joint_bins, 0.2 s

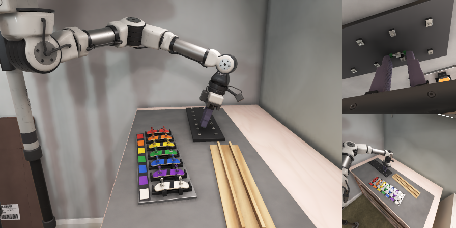R joints -48 99 111 83 72 89 -20, 744 106 49, -32 7 -95, -19 -98 -1, 24. Torso joints 609. Base. Camera 500 -749 375, 13 94 -31, 99 -15 -2

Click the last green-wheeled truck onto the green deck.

101 133 122 169 151 85 110 1 128 128 128 128
